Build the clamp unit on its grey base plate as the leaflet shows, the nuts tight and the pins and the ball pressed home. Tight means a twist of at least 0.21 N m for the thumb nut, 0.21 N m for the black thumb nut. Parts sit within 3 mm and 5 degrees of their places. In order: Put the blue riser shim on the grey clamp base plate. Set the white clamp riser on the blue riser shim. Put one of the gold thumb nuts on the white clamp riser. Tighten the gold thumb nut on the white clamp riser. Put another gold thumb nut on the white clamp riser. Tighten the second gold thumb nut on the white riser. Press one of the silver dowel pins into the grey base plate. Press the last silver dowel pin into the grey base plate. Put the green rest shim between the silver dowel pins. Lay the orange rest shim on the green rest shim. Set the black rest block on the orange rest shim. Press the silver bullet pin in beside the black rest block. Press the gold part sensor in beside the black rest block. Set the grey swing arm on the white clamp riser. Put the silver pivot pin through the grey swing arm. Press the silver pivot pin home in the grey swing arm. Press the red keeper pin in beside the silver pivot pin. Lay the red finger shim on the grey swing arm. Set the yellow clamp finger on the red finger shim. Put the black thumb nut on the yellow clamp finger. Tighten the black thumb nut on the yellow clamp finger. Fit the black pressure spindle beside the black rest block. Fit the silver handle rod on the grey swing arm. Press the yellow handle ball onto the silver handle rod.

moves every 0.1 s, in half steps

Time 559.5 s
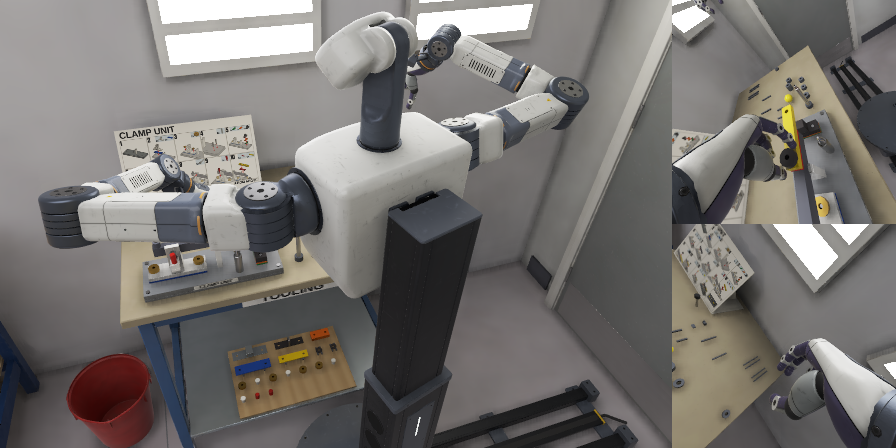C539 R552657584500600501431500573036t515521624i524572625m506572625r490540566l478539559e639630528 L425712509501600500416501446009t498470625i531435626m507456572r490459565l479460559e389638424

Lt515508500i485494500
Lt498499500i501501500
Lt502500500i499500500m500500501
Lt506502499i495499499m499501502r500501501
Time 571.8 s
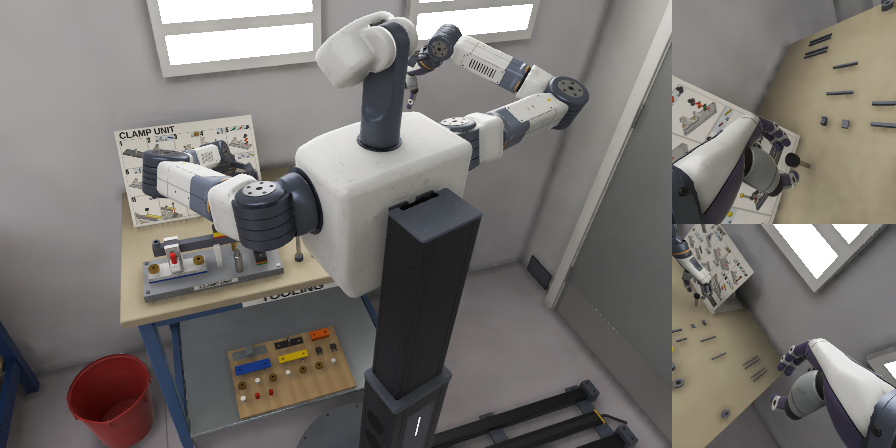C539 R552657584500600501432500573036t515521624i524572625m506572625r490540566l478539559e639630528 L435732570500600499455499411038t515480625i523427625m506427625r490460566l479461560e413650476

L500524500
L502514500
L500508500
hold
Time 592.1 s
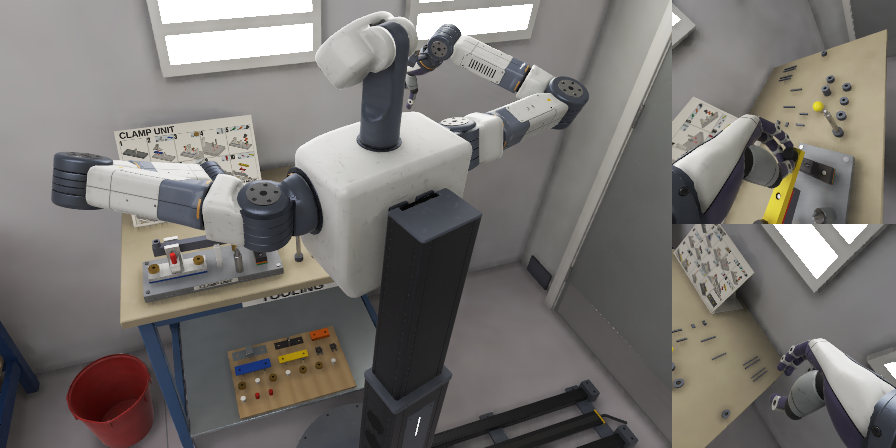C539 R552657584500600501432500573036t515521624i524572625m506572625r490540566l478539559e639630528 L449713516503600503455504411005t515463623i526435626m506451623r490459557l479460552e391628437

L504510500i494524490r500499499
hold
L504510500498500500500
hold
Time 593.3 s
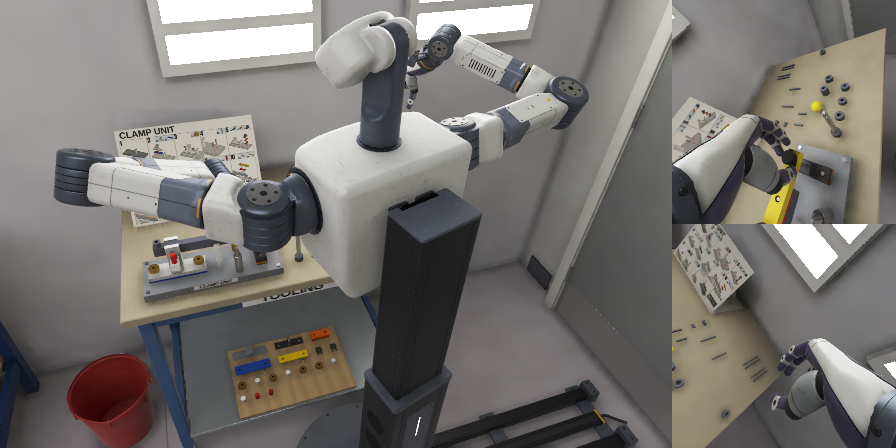C539 R552657584501600501432500573036t515521624i524572625m506572625r490540566l478539559e639630528 L451713516502600501455502411027t515473624i524426625m506436624r490459558l478460553e391627439

L504498500498500504500t500503500i500505500m501492501r500501504l500500503
Lt501500500i500506500m500500501r500500503l501501503
Lm500504501r500500502l501500502
Lr500500502
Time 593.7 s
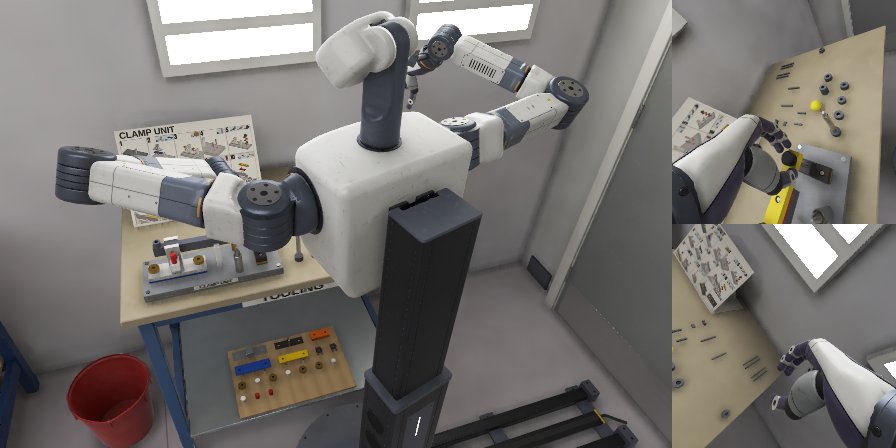C539 R552657584500600501432500573036t515521624i524572625m506572625r490540566l478539559e639630528 L451713516500600500455500411030t515476624i524431625m506430625r490460563l479461557e391627440

Lr500500502l500500502
Lr500500502l500500502
Lt500490501i500510501m500505500r500500502
Lt500490500i500510500
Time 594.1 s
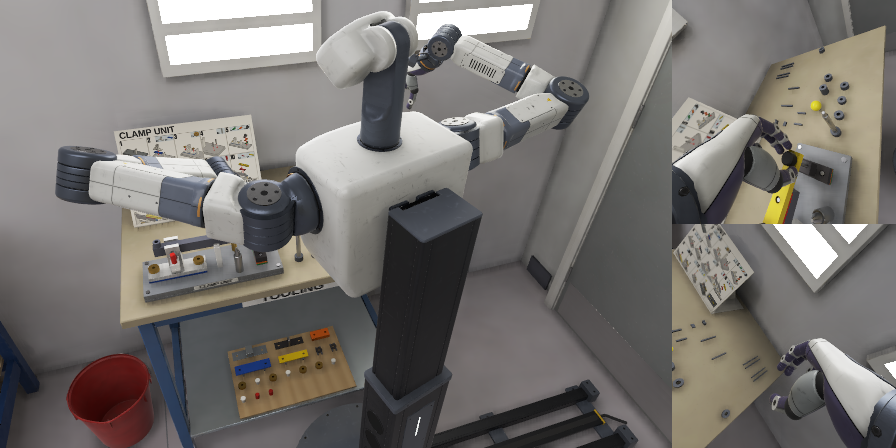C539 R552657584500600501432500573036t515521624i524572625m506572625r490540566l478539559e639630528 L451713517500600500455500411022t515471625i524436626m506434626r490460566l479461559e391627440

Lt500495500i500506500m500506500
Lt500501499i500502499m500506499
Lt500492498i499506499m500503499
Lt502479493i498512496m500507496r500499498l500500498
L500500500t503471489i497515494m499510495r500500497l501500497
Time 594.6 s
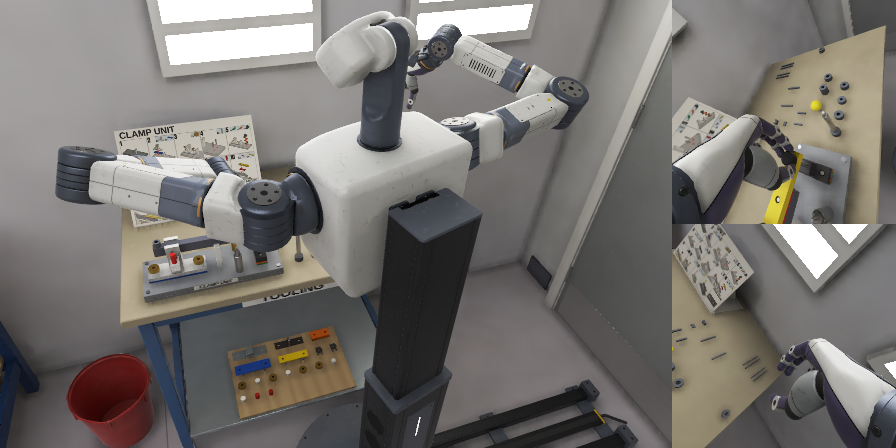C539 R552657584500600501432500573036t515521624i524572625m506572625r490540566l478539559e639630528 L451713516500600500455500411014t515468624i524439626m506439624r490460565l479461558e391627440

Lt503478493i498512496m499506497r500500497
Lt503481493i498511496r500500497l501499497
Lt503482494m500505498r500500497
L500500502t503483494r500500497l500500498
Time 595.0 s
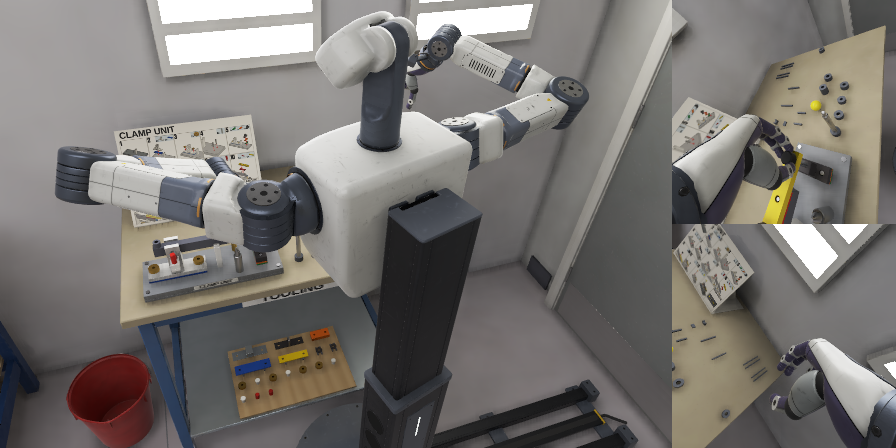C539 R552657584500600501432500573036t515521624i524572625m506572625r490540566l478539559e639630528 L451713516500600500455500411014t514468624i524439626m505439624r490460561l479460555e391627440

L498500504t503484495i498511496m500504498r500500497l500500498
L496498504t502485495l500500498
L496498504i498510497m500503499r500499497l500499498
L494498503t502486496l500499498
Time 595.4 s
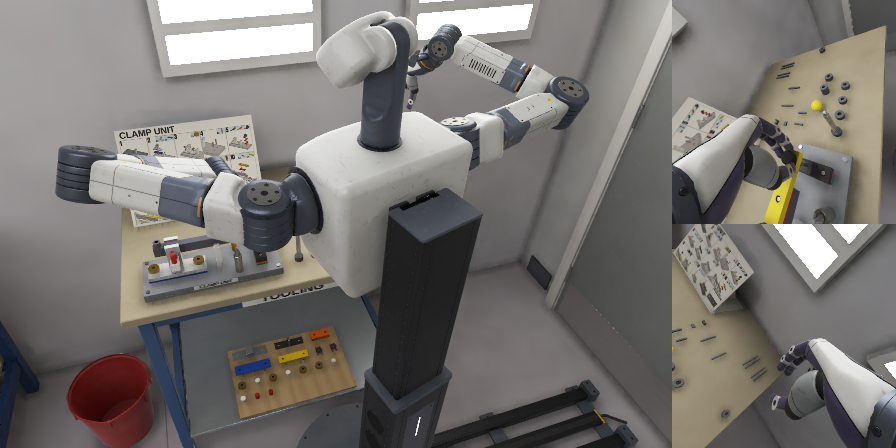C539 R552657584500600501432500573036t515521624i524572625m506572625r490540566l478539559e639630528 L450713517501600500455500411014t515468624i524438626m505439624r490459558l479460552e391627440

L494498503t502484495i498512496m500504498
Lt502485495r499499499l500499499
Lt501484494
Lt501482494i496514495m500505498r499498499
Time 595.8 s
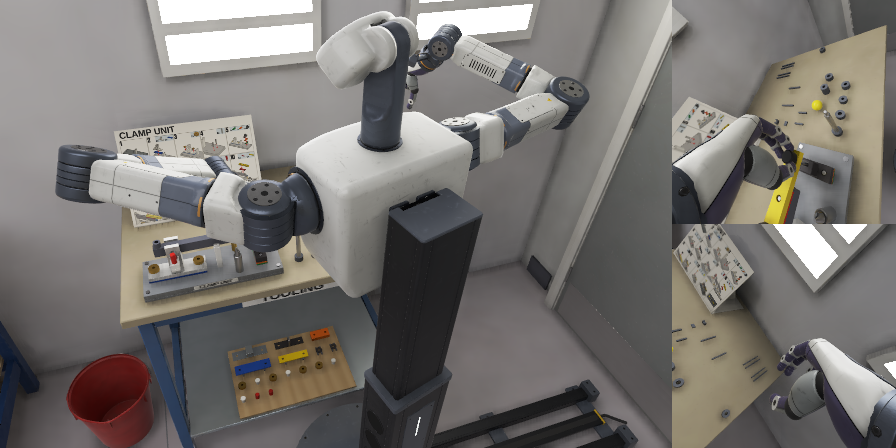C539 R553657584500600501432500573036t515521624i524572625m506572625r490540566l478539559e639630528 L450713517501600500455500411013t516467624i525438626m506440624r490458556l478458551e391626440

Lt501481494
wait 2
L494498501
L494496499t501484494i498513496m501504499
L492496499e500486498
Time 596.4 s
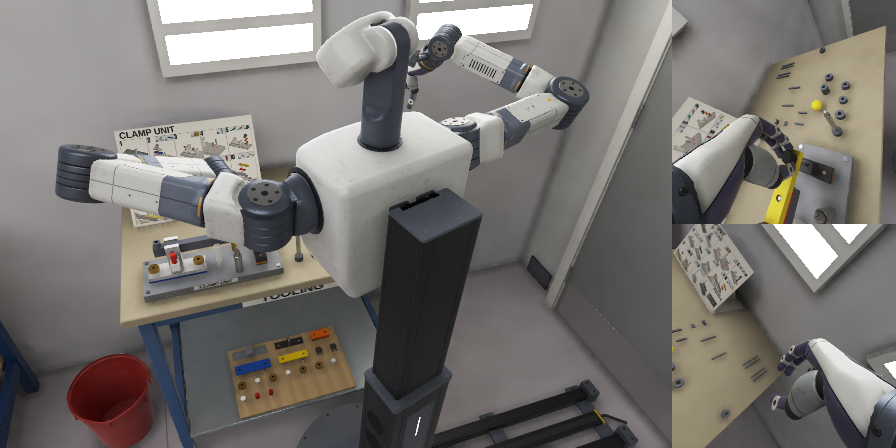C539 R553657584500600501432500573036t515521624i524572625m506572625r490540566l478539559e639630528 L450712517501600500455500411013t516467624i524437626m506439624r490457556l478458551e391626440

L492496499t501486495m500503499e500488498
L494498499t500487496i497513496
L496500500
Lt500488496i497513495
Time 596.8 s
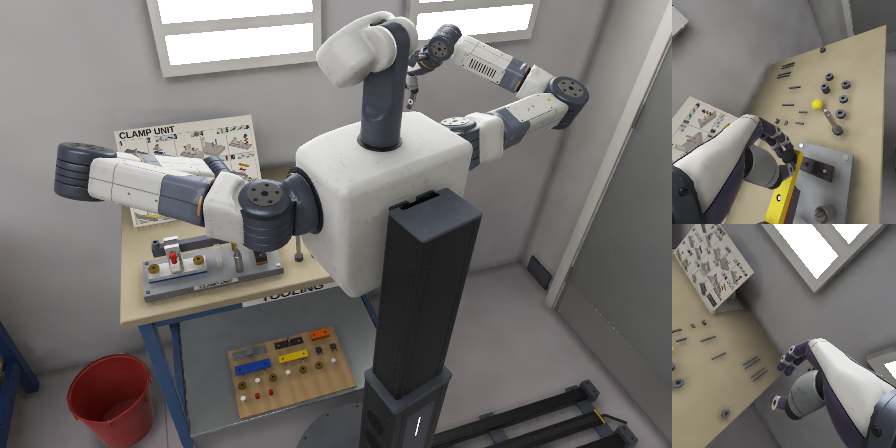C539 R553657584500600501432500573036t515521624i524572625m506572625r490540566l478539559e639630528 L449712517501600500455500411014t516467624i525437626m506439625r490457556l478458551e391625440

Lm500503499
Li497513496
Lt500487496i497514496
Lt500485495i497515495
L498500502t500492498i499508498m500502499
L500500502t501500500i500500499m500501500
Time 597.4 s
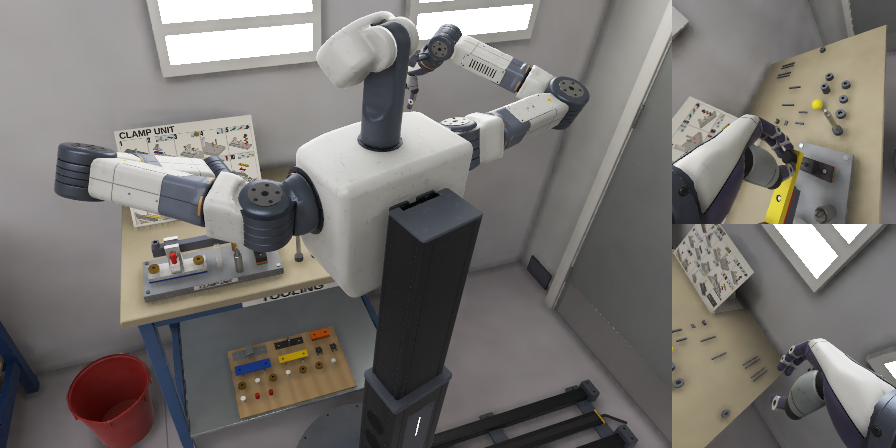C539 R553657584500600501432500573036t515521624i524572625m506572625r490540566l478539559e639630528 L449712517501600500455500411014t516467624i525437626m506439624r490457556l478458551e391625440

L502500502t500502500i500497500m500498500
Lt500504500i500495500m500495500
L502496500t499508499i500491499m500489500r500501502l500501501
L502488500t499509499i499493499m500492500r501503503l500501504
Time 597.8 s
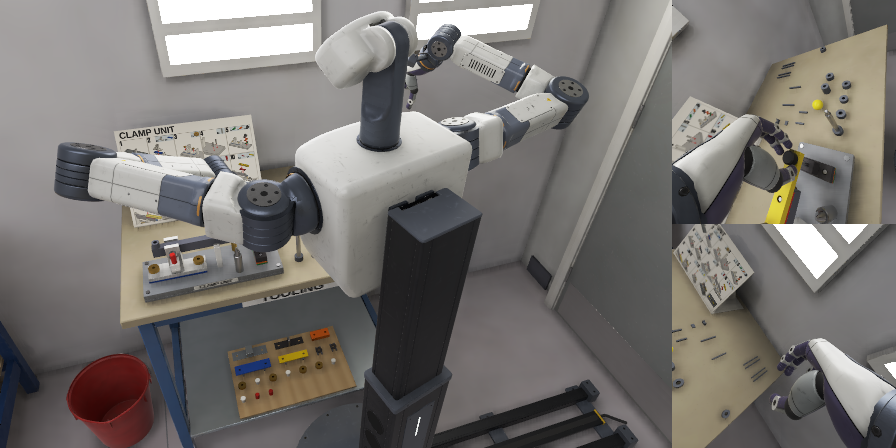C539 R552657584500600501432500573036t515521624i524572625m506572625r490540566l478539559e639630528 L450712517500600500455500411028t515474624i525430626m506432625r490458557l478459552e391625440

L500480500t500505500i499497500m500496501r500502506l500501503
L500474498i499500500r500501504l501501505
L500476498l501501504
L500482500m501500500r500500502l500500503
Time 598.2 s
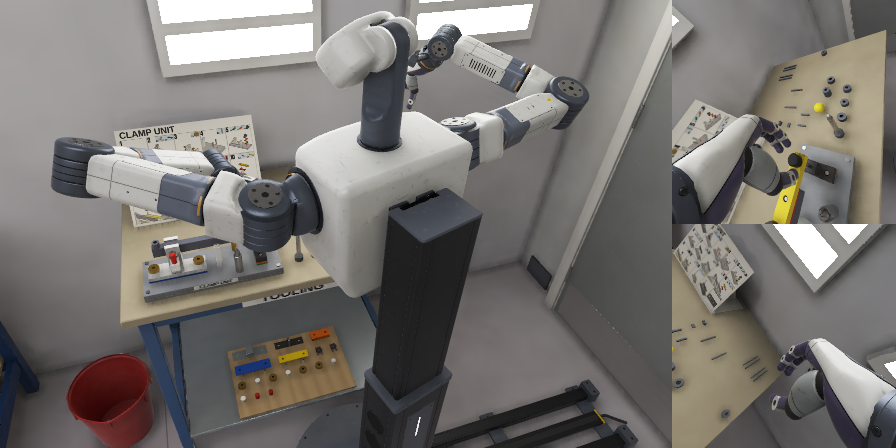C539 R552657584500600501432500573036t515521624i524572625m506572625r490540566l478539559e639630528 L450707517500600500455500411033t515477624i524429625m506430625r490460562l479460557e391622439

L500490502r500500502l500500502
L500496500r500500502
Lr500500502
Lr500500502
Lr500500502l501501501
hold
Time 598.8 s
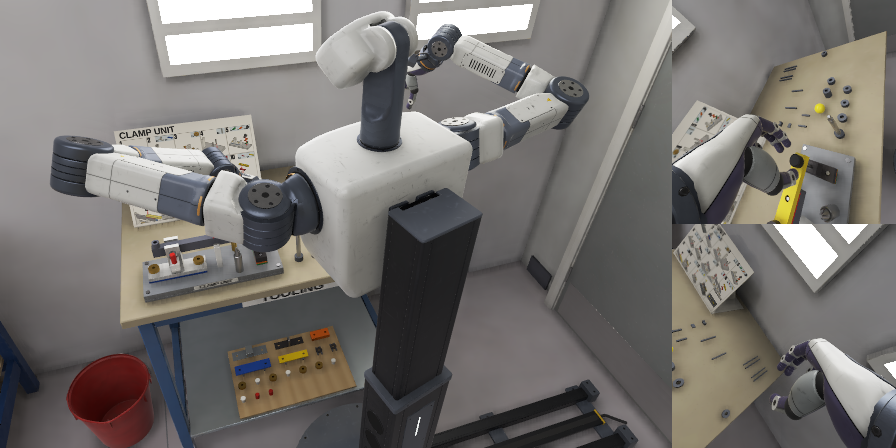C539 R552657584500600501432500573036t515521624i524572625m506572625r490540566l478539559e639630528 L450706517500600500455500411033t515477624i524429625m507430625r490460566l479461559e392621438

Lt500504501i500495501m499503498
Lt499514502i497484502m498517486
Lt499526501i494475501m499524470
Lt500529498i493474498m501521457
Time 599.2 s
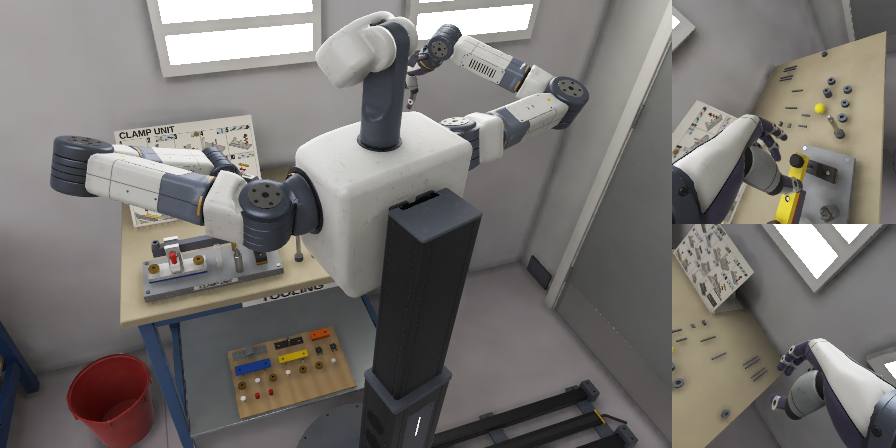C539 R552657584500600501432500573036t515521624i524572625m506572625r490540566l478539559e639630528 L450706517500600500455500411047t514492626i521412628m505447610r490460566l479461560e392621438

Lt501521497i495482496
Li497492497
Lt500504499m500501494
Lm500499496
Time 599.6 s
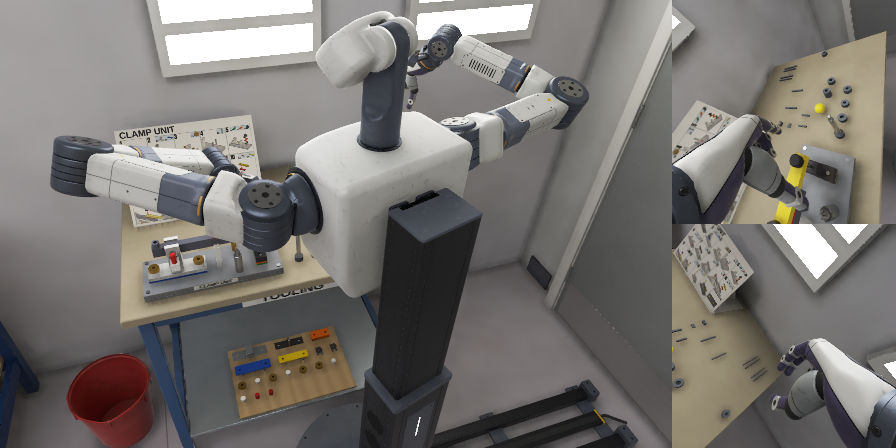C539 R552657584500600501432500573036t515521624i524572625m506572625r490540566l478539559e639630528 L450706517500600500455500411071t515512623i515395624m506457577r490460566l479461560e392621438

Li500499500m500499497
L500498500t500493502i500512502
L502488500t500488501i500518498
L512484501t500486501
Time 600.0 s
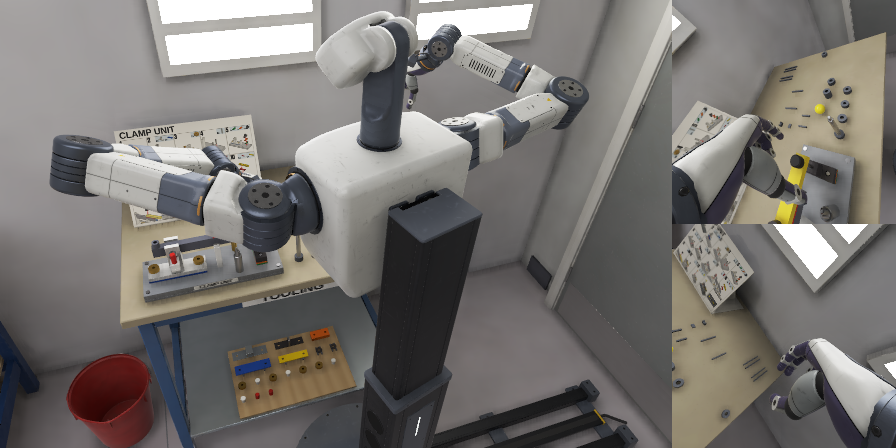C539 R552657584500600501432500573036t515521624i524572625m506572625r490540566l478539559e639630528 L450705517501600500455500411055t515503625i515411624m506456575r490460566l479461560e392621438

L542500507t500489498i500512487
L571522510t500491493i501511485
L589540510t500489486i501510488
L593546511t500490485i501509495e524560575
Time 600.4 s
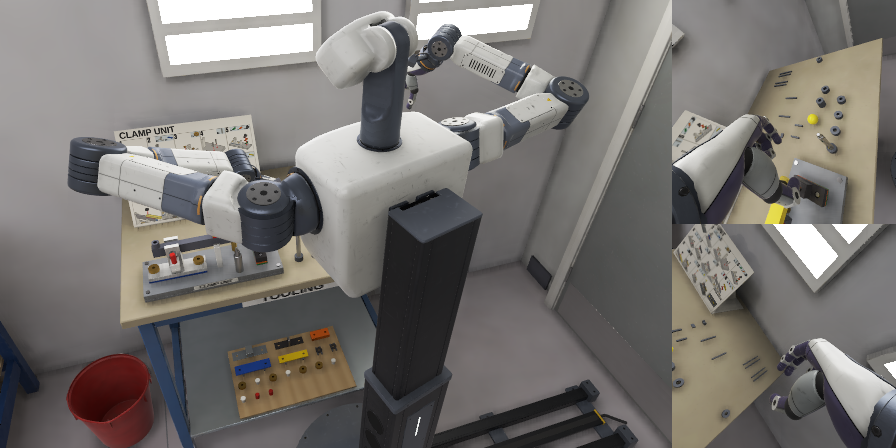C539 R552657584501600501432500573036t515521624i524572625m506572625r490540566l478539559e639630528 L464710519500600499455500411033t516488615i516424608m506456575r490460566l479461560e393627447

L585548510t501489489i501509499
L570546508t501489495i500505500
L548544505t501490498i500505500
L528540503t500497499i500503500
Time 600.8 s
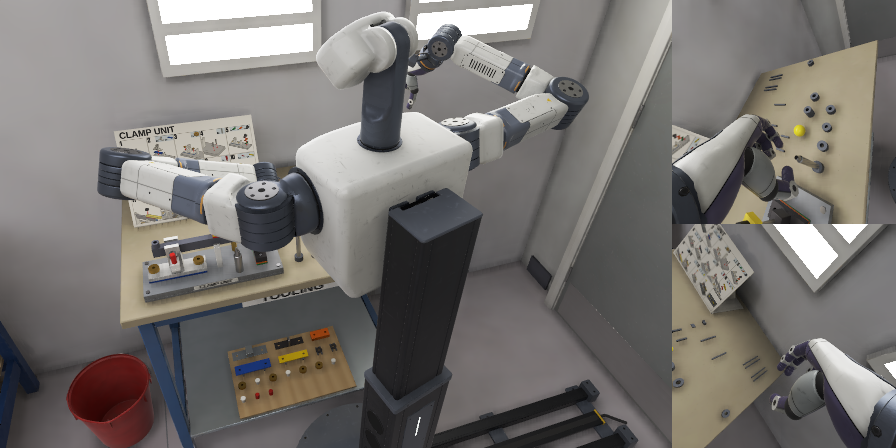C539 R552657584500600501432500573036t515521624i524572625m506572625r490540566l478539559e639630528 L477719520500600500455500411016t517476607i517432608m506456575r490460566l479461560e399639459

L512532501
L504520500t500499500
L500510500t501497500
Lt500500499i500501499
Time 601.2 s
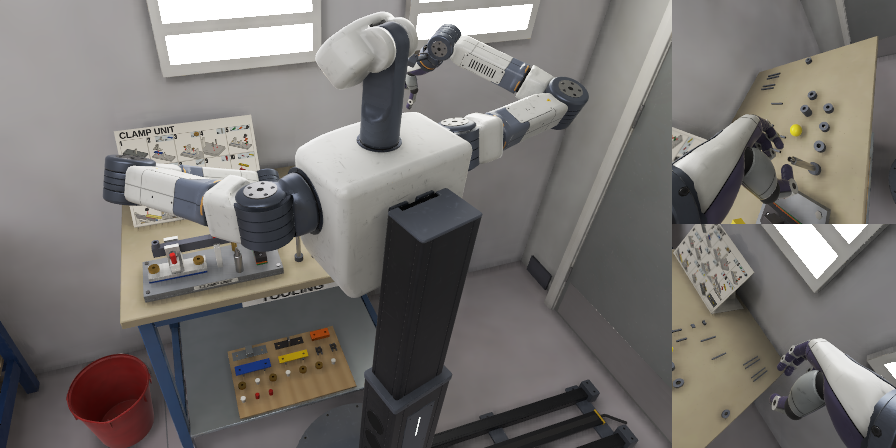C539 R552657584500600501432500573036t515521624i524572625m506572625r490540566l478539559e639630528 L478723521500600500455500411014t517474606i517434608m506456574r490460566l479461560e400643460

Lt501497499i501504498m500500498r500500498l500499498
Lt500499500i500499500m499500500r500499500l500499500
Li500499501m500500501r500500501
Lm500500501r500500501l500500501
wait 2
L500514498
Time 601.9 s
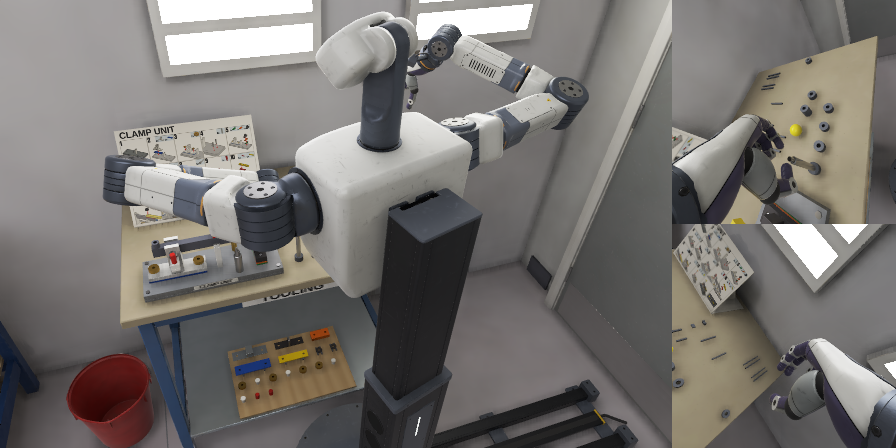C539 R552657584500600501432500573036t515521624i524572625m506572625r490540566l478539559e639630528 L478723521500600500455500411013t517473606i518434608m506456574r490460566l479461560e400643460

L500528498
L500542498
L500544500
L500538500
